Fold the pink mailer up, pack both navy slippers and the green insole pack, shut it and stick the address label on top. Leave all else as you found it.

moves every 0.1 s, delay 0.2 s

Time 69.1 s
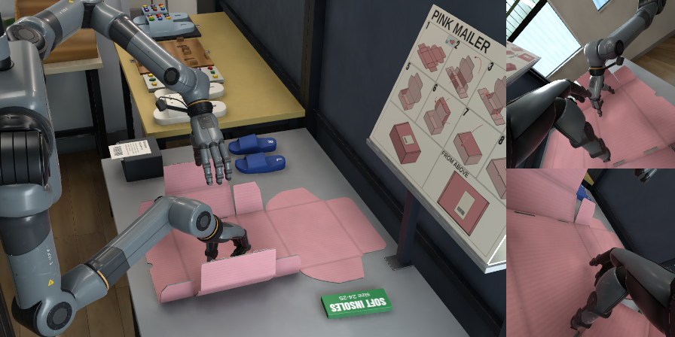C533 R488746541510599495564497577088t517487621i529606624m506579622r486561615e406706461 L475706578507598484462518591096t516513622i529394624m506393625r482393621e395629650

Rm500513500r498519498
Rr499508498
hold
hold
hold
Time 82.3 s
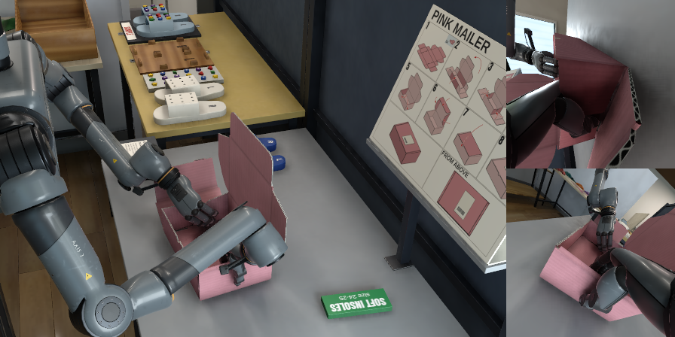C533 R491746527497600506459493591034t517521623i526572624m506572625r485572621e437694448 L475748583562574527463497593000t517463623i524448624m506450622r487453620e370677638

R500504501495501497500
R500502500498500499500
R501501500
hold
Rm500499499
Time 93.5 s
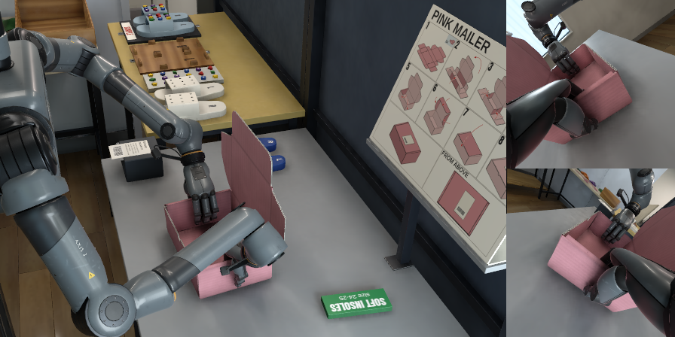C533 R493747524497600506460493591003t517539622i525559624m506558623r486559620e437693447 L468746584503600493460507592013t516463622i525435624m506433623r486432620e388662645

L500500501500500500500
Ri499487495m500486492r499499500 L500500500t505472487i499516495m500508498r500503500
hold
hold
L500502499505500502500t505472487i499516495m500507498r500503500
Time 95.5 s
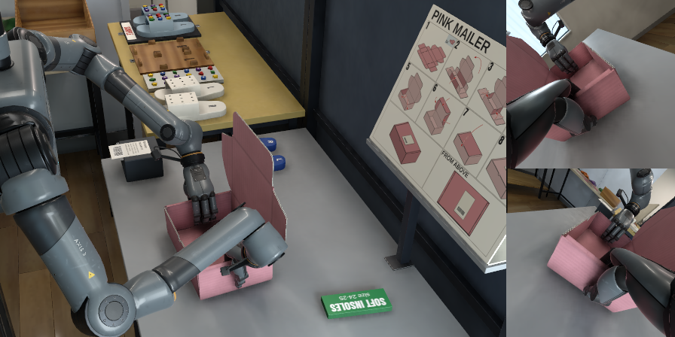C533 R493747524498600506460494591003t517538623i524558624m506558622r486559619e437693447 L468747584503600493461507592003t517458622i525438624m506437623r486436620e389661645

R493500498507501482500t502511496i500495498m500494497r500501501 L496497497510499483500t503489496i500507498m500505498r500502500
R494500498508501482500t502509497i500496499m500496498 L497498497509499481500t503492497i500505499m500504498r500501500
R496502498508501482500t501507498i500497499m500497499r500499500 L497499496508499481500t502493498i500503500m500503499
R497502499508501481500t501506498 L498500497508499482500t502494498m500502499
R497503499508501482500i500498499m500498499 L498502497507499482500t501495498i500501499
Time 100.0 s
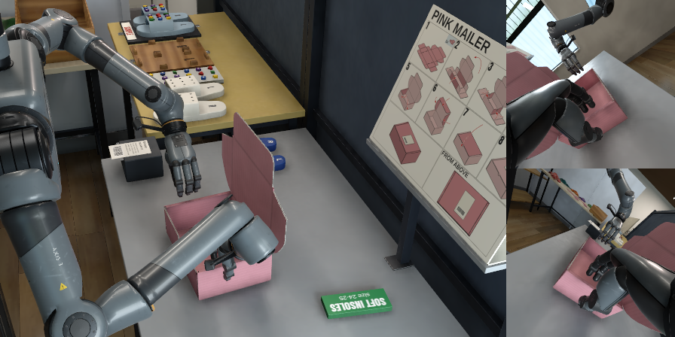C533 R486726514493598519463480591042t517518623i526576624m506576624r485576621e429690434 L458725587507598481463520591042t517483623i526425625m506424624r485424621e375645652

R500501499 L499501499
R500506499 L500506499
R500512498 L500511499
R500515499 L500514500
R500515500 L500515499
R500515500 L500516500
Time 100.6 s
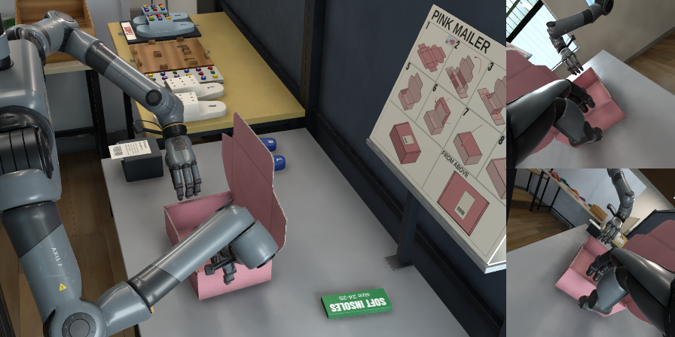C533 R486730513493598519463480591042t517518623i526576624m506576624r485576621e428691435 L458729587507598481463520591042t517483623i526425625m506424624r485424621e375648651

R500518499 L499518501500500500500
R501520499 L499519501m500499503
R501518498m500500503 L499517502m500499503
R501507498i500499501 L499507502m500500504
R503497499m500499504 L502497503m500500504
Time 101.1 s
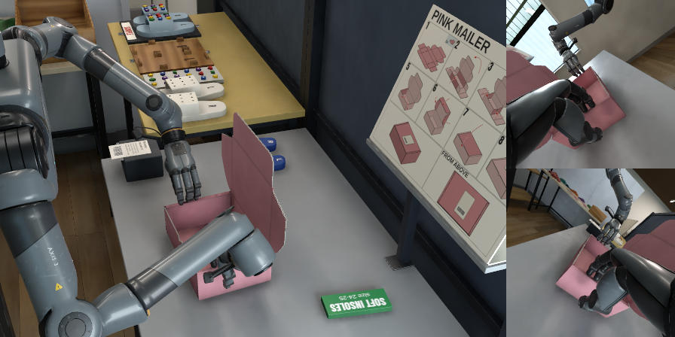C533 R485732514493597522463477590042t517518623i526577624m506576621r485576621e428691436 L458731586511597479464524590042t517483623i526424625m506425622r485424621e375651650

R514494506497500501500m500501505 L514493506m500499504
R524494513 L525494509m500498503
R518501510m500501501 L519501506m500499500
R506510504m500499498 L507510503m500501499e509504498
R499514500 L499514500
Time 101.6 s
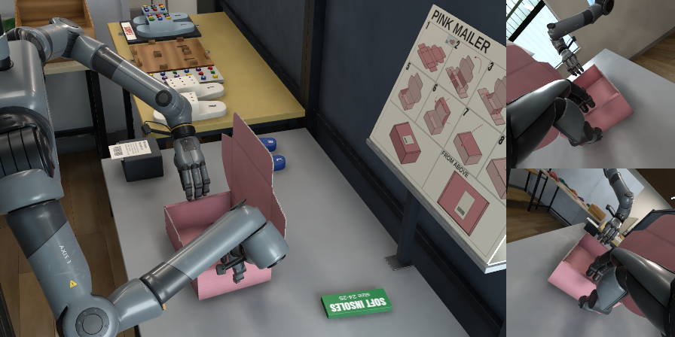C533 R493731517492598520464479591042t517518623i526575625m506577626r485576621e434691439 L465730589507598480463521591042t517483623i526424625m506423626r485424621e379652650

R499518498 L498517500m500501500
R499519498 L499518501
R500517498
R500507498 L498506502
R500495498 L498495503
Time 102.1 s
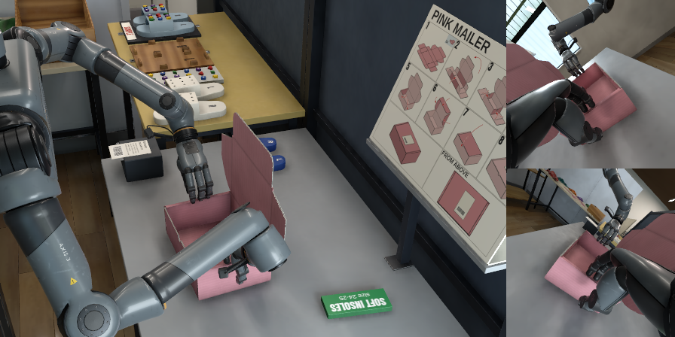C533 R492732517493597523464477590042t517518623i526576625m506577623r485576621e434691440 L466731588511597479464523590042t517483623i526424624m506424623r485424621e381653649

R500485498m500498502 L499485502m500501502
R500478497 L499478502
R499483498m500499500 L497483501
R499493499m500500499 L498493500m500500499
hold
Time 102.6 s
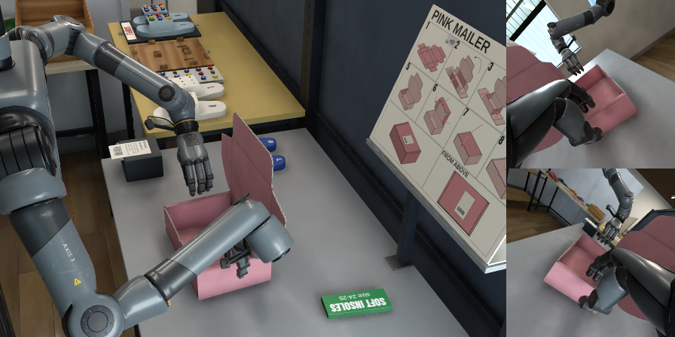C533 R492725516492598519464479591041t517518623i526576625m506575625r485576621e435689438 L464724589508598481463521591042t517483623i526424625m506424625r485424621e379648651

hold
hold
hold
R505488491499501499500t500495500i501505500m500506500r499506500 L495488512501495500500t500506500i501494500m500494500r499494500
R513479481498502499500t500489500i501511500m500511500r499511500 L492478527501489501500t500511500i501489500m500488500r499489500
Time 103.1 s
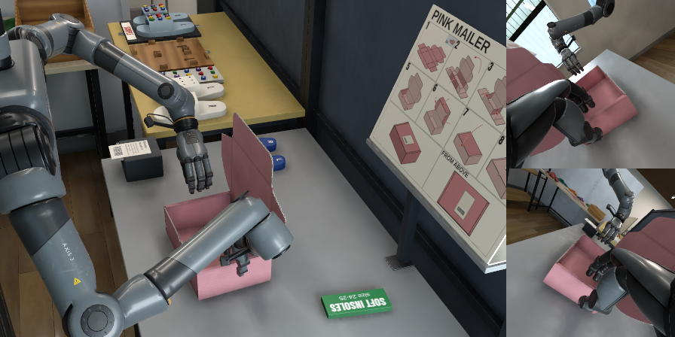C533 R493725516492598519464479591041t517518623i526576625m506576624r485576621e435689438 L465724590508598481463521590042t517483623i526424625m506424624r485424621e379648651

R521483467497504499500t500484500i501516500m500516500r499515500 L488483543501482502500t500516500i501484500m500484500r499485500
R529493457495505499500t500482500i502517500m500517500r499516500 L483494554501477502500t500517500i502484500m500483500r499484500e468463501
R535497455494506499500r499512500 L482499561501474502500i501489500m500489500e472463498
R540496461494506498500e516488498 L486499562502474503500
R543494477495505498500 L497497559502474503500r500498500
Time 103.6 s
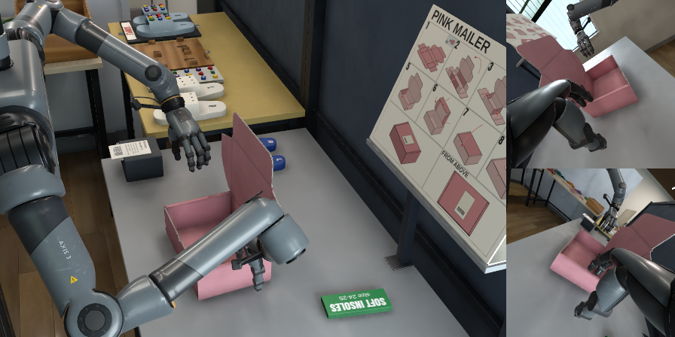C533 R507718495496599512472487595084t517496624i528597625m506597625r483597621e439683432 L458717617511598487430517569084t516504623i528403625m506403625r483403621e364630652

R543492496495505499500 L511495553502475503500
R541489511495504498500 L526492541502479502500
R537490520496504498500 L536491529501483502500
R535490524497504499500 L541489521501486501500
R535489525497503499500 L544488517502487501500e524514504
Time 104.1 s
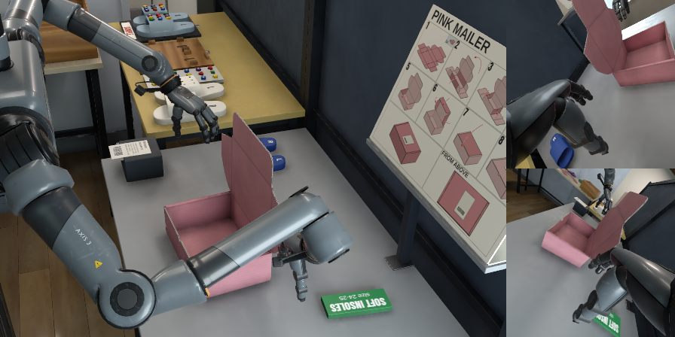C533 R529714496498600504479496598086t517495624i528597625m506598625r483598621e454676440 L470713640510599493408512537086t516505623i528402625m506402625r483402621e363627652

R535489525497503498500 L544489515502488501500
R533490524497503498500 L545489515502488501500
R520494515 L544489515502488501500
L545488516502488500500
L544488515502487500500
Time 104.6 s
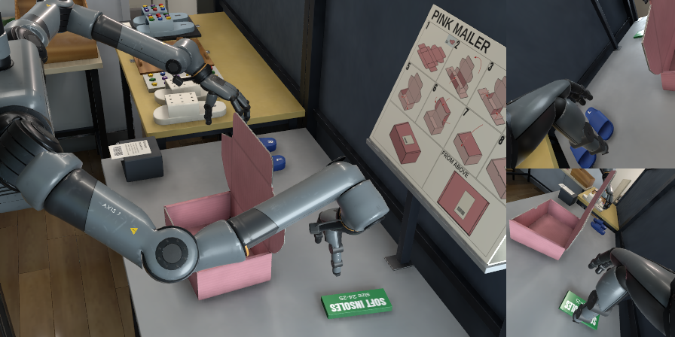C533 R544709506499600500483500599086t517495624i528597625m506598625r483598621e468667456 L491708647509600497402509517086t516505623i528402625m506402625r483402621e377636653

L542488512502488500500
R500500500 L527493507502493500500
hold
L501500500
hold
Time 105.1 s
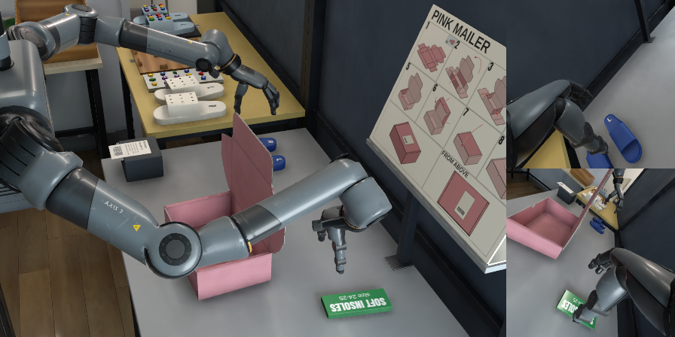C533 R544709506500600500483500599086t517495624i528597625m506598625r483598621e468667456 L507703652509600500400509502086t516505623i528402625m506402625r483402621e390641650

L500499499500500500500
hold
R501501499
R501501499
hold
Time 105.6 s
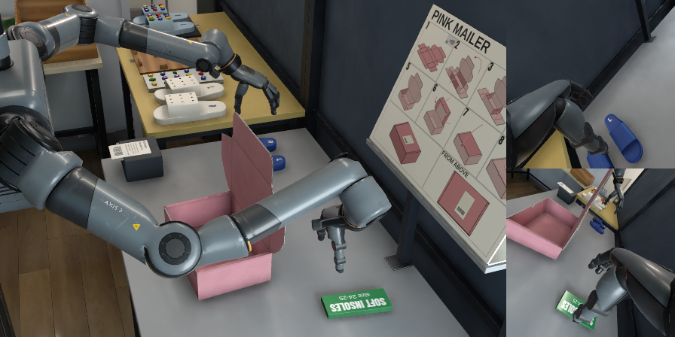C533 R544709506500600500483500599086t517495624i528597625m506598625r483598621e468667456 L507703652509600500400509502086t516505623i528402625m506402625r483402621e390642650

R500499500 L499500500
hold
hold
R500502500 L500502500
R500508500e500509500 L500508500e501505500
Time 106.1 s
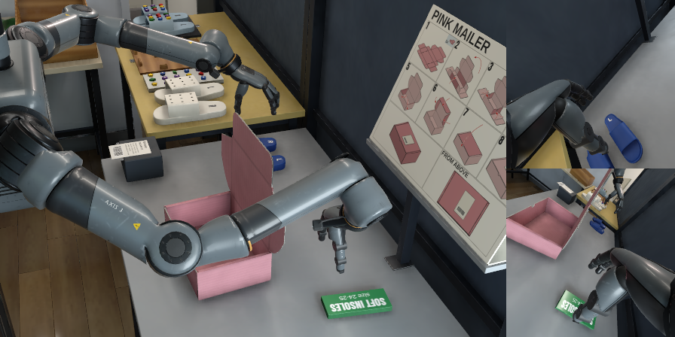C533 R544709506500600500483500599086t517495624i528597625m506598625r483598621e468667456 L507703652509600500400509502086t516505623i528402625m506402625r483402621e390642650

R500517500e500518500 L500516500e500514500
R500524500e500523500 L500523500e500522500
R500527500e499523500 L500527500e500524500
R500525500e499522500 L500526500e500523500
R500522500e500522500 L500522500e500522500
